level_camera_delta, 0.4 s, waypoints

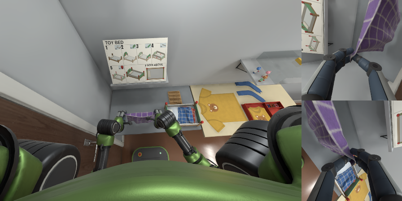R 40 729 290, -11 67 73, 20 -71 68, 0, tips 0 -5 146, 12 4 147, -12 5 147. L -185 708 275, 6 58 81, 10 81 -58, 0, tips 0 4 146, 12 -4 147, -12 -5 146. Base. Camera 1063, 0 88 47, 100 0 0

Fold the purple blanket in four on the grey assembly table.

R503495467508493486500t500517491i500487494m500486493 L499510463500504500500t500483491i500515492m500513494 B500500500
